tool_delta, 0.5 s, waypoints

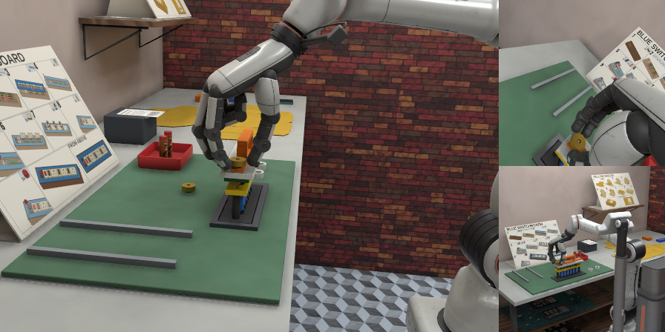R -8 239 801, 1 100 0, -98 1 -21, 29, tips 20 41 176, 34 90 178, 10 93 179, -14 59 83, -31 58 75. Base. Camera 368, 1 30 95, 100 -4 0

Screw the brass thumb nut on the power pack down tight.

R499500500499501430499t501500500i500500500m500499499r500499508l500498506 B500500500
